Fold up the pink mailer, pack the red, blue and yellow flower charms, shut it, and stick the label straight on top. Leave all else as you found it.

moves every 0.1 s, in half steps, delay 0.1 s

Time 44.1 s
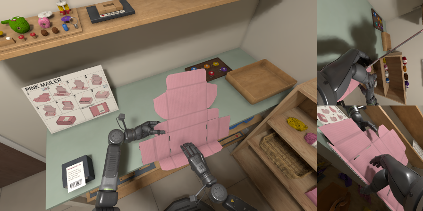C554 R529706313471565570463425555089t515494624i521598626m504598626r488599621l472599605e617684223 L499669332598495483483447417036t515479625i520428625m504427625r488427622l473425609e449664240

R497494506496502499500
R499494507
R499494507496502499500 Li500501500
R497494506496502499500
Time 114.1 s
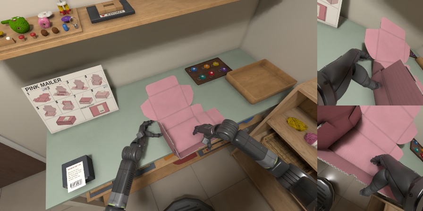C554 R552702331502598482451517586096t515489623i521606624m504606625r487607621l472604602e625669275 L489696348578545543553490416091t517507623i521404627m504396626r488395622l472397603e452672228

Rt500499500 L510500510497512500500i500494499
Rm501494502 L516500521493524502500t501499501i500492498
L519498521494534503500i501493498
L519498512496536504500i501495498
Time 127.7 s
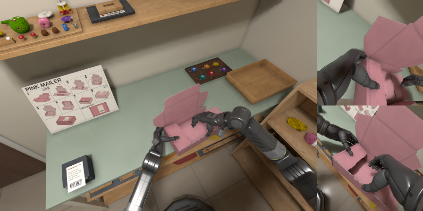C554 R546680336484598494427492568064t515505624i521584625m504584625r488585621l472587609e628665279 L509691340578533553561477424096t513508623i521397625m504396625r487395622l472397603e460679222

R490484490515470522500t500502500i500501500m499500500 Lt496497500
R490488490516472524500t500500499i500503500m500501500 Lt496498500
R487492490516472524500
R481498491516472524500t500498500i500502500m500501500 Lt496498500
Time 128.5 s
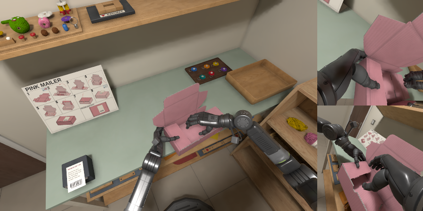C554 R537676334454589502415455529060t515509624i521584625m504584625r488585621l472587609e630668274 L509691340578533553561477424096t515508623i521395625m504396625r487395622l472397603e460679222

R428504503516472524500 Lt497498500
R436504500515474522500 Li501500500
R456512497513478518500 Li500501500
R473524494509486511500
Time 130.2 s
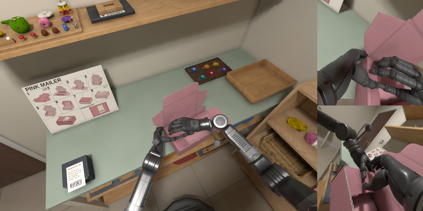C554 R516687333439579500421439499059t515510624i521584625m504584625r488585621l472587609e611673276 L509692340578534553561477424096t514506624i521395624m504396625r487395622l472397603e461679221

hold
Li501501500
hold
Rt501497500
hold
hold
Rt501497500
hold
hold
Rt501497500
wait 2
Rt501497500
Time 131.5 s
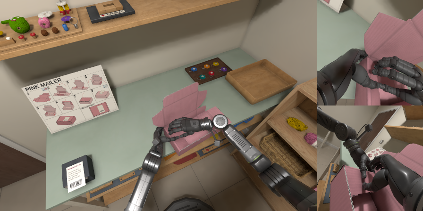C554 R516687333439579500421439499060t515509624i521584625m504584625r488585621l472587609e611673276 L509692340578534553561477424095t514506624i521396624m504396625r487395622l472397603e461679221

hold
hold
Rt501497500
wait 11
Rt502498501
hold
hold
Rt501498500
hold
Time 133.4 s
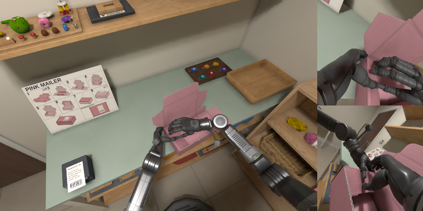C554 R516687333439579500421439499061t515509625i521584625m504584625r488585621l472587609e611673276 L509692340578534553561477424095t514506624i521396624m504396625r487395622l472397603e461679221

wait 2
Rt501499499
hold
L497496497
L486484489
R500500497500496500500t500499500 L468472481
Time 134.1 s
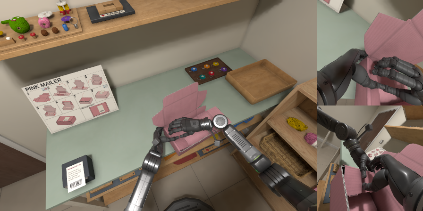C554 R516687333439579500421439499060t516509624i521584625m504584625r488585621l472587609e611673276 L508692339578534553561477424095t514506624i521396624m504396625r487395622l472397603e460679221

R500502492500492500500 L448468470t500502500e444480475
R498504487500486497500 L437474465t502504500
R494506486501480487500 L434480465t502504500
R491506489504476479500 L443484468
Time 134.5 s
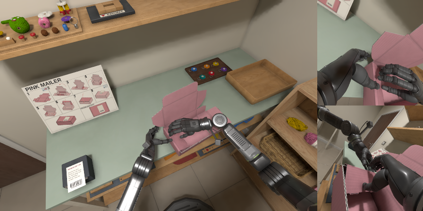C554 R516687332441580496420440494060t514509624i521584625m504584625r488585621l472587609e610672277 L498687334578534553562478424096t514509623i521396624m504396625r487395622l472397603e451675216

R490508490505474474500 L450486472
R488510489506474473500 L455486474
R488510489508474471500t501499501 L458484474
R491510489508476471500 L461480471
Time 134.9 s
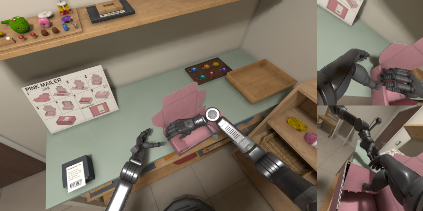C554 R515690329460591490412459474061t515509624i521584625m504584625r488585621l472587609e605665288 L486684327578533553562478424096t515510623i521396624m504396625r487395622l472397603e440669209

R493510487509476473500 L468468461
R493510487511476471500t501499500 L473458453e459464459
R494510489513478471500t502500500 L483460457
R494512489513480471500 L491468466
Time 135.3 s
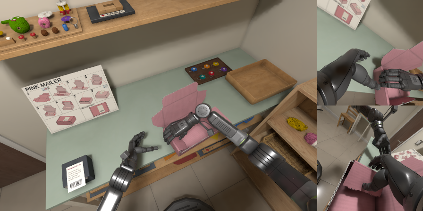C554 R514692328479597491412477459061t515508625i521584625m504584625r488585621l472587609e600660293 L481678320578534554562478424096t515510623i521396624m504396625r487395622l472397603e434665203

R494516486515480470500 L498482482
R494516489515482473500
R497510492511490483500t502501500
R500504497
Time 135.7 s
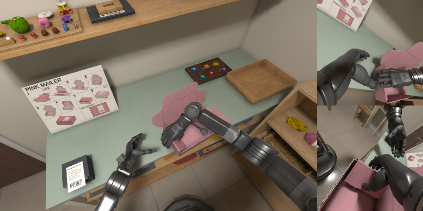C554 R513696326500600500415499447062t515508625i521584625m504584625r488585621l472587609e594655297 L480675317578533553561478424096t515510623i521396624m504396625r487395622l472397603e431662199

Rt501502500
hold
Rt501503500
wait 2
Rt500503500 L503496497
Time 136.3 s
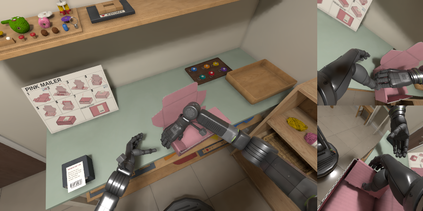C554 R513696326501600501415501447061t516509624i521584625m504584625r488585621l472587609e593654297 L480675317578533553561478424096t515510623i521396624m504396625r487395622l472397603e431662199

hold
hold
hold
R501502499t500501500i500494500m500495500r500494500l500493500
R501506499499498501500i500489500m500489500r500489500l500487500
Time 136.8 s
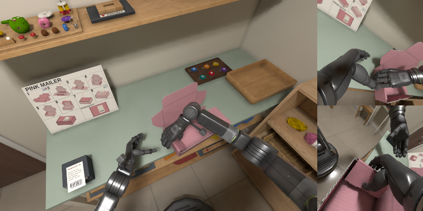C554 R513696326501600501415501447060t515509624i521584625m504584625r488585621l472587609e593655297 L480675317578533553561478424096t515510623i521396624m504396625r487395622l472397603e431662199

R501508499i500488500m500488500r500488500l500487500 L501498499
R503508497i500488500m500488500r500488500l500487500
R503508497i500488500m500488500r500488500l501494500
R501508499t500509500i500499500m500501500r500497500l501499500
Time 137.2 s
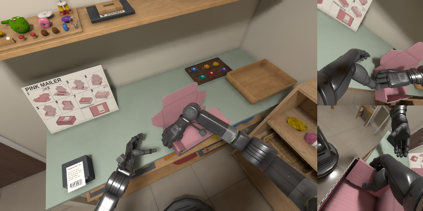C554 R513697326501600500416501446046t515509624i521569625m504569625r488570622l472570609e593655297 L480675317578533553561478424096t515510623i521396624m504396625r487395622l472397603e431661199

R501508499500498500500i500503499
R501508499t501513499i500499499m500501499r500499500l500498500
R501508499r500495500l500495500
R501506499
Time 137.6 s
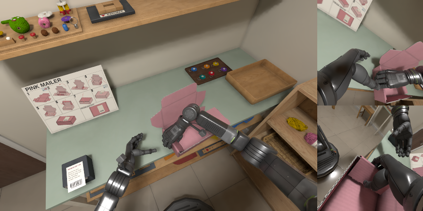C554 R513699326501600500416501445036t515518624i521568625m504569625r488567622l473569609e592655297 L480675317578533553561478424096t515510623i521396624m504396625r487395622l472397603e431661199

R503506500t500507499i499495499m500497500r500499500l500496500
R504506501t500508499i499494499m500497500r500498499
R504506501t500509499m500497500l500498500
R503506500t501509499i500493499m500497499
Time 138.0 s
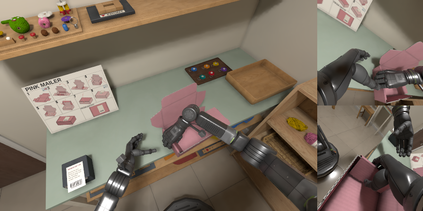C554 R513700325501600500417501445030t515521623i521566625m504566625r487565621l473564609e592656296 L480675317578533553561478424096t515510623i521396624m504396625r487395622l472397603e431661199

R504506501t501510499i500492499m500496500l500498500
R504508501t501511498i500491498m500495499l500498500
Rt501512498i500490498m500495499r500498500l500497500
R504508498t501513497i500490497m500494498r500499500l500497500
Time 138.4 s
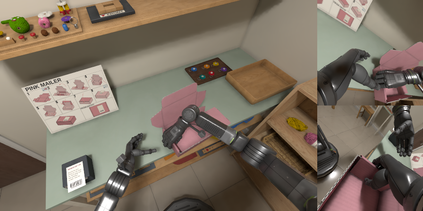C554 R513701325500600500416500445023t515525623i521563625m504563624r487563621l472562609e592656296 L480675317578533553561478424096t515510623i521396624m504396625r487395622l472397603e431661199

Rt501513497i500490497
R503508500t501514497i499489497m501495499r500499500l500498500
R503508500t501515496
R504510501t501516496i499489497m500495499l500498500
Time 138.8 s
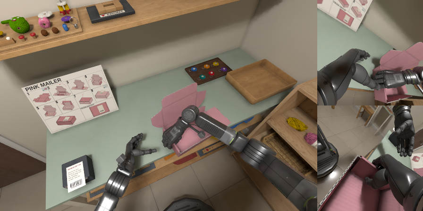C554 R512701325500600500416500445016t515529623i521559624m504559624r487562621l472559609e591656296 L480675317578533553561478424096t515510623i521396624m504396625r487395622l472397603e431662199

R506508500t502517495i500488496m500495499r500499500l500498500
Rt502517495i500487496m500494499r500499500l500498500
Rt502519494m500493498r500498500l500498500
Rt501515496i499490497m500495499
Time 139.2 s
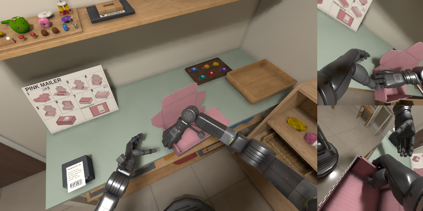C554 R512701325500600500416500445013t515530623i521558625m504558624r487560621l472557609e591656296 L480675317578533553561478424096t515510623i521396624m504396625r487395622l472397603e431662199

Rt501510498i499493498m500497500
Rt501506499i500495499m500498500l501499500
Rt502515495i500489496m500495498r500499500
Rt503525490i499484493m501492496r500498499l501498499
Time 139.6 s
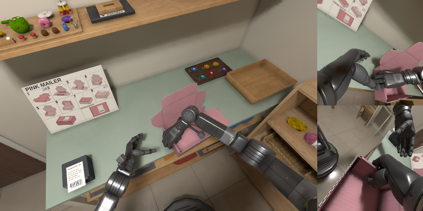C554 R512701325500600500416500445014t515529624i521558625m504558625r487559621l472556609e591656296 L480675317578533553561478424096t515510623i521396624m504396625r487395622l472397603e431662199

Rt503526490i499484493
R507506501500500500500t503526490i499483493m501491497r500498499
Rt503526490i499483493
Rt503527489i497482493
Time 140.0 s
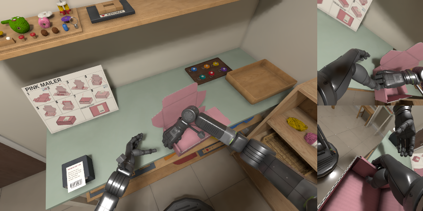C554 R512702325500600500417500445009t515532623i523556624m505556624r487557620l473555609e592656296 L480675317578533553561478424096t515510623i521396624m504396625r487395622l472397603e431662199

Rt503528488
Rt503529487i498481492m500491496
Rt504530487i503480491r500499500
R504504501
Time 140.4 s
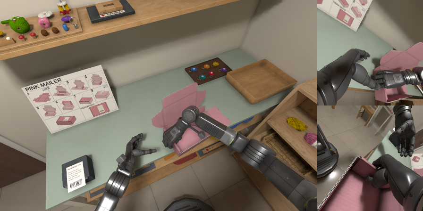C554 R512702325500600500417500445008t516532623i523555625m505555624r487557620l473555609e592656296 L480675317578533553561478424096t515510623i521396624m504396625r487395622l472397603e431662199

Rt503532485m500490495l499500500
R504502501t504533485i501479490r501498500
Rt505534484i502478489l499499500
Rl501499500
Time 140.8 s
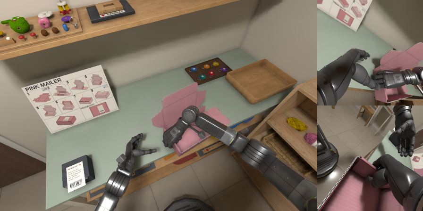C554 R512702325500600500417500445008t515533623i520555625m504555624r488556620l472555609e592656296 L480675317578533553561478424096t515510623i521396624m504396625r487395622l472397603e431661199

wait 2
R506508500i498479490r500498499
R506514500
R506520500
R504524501
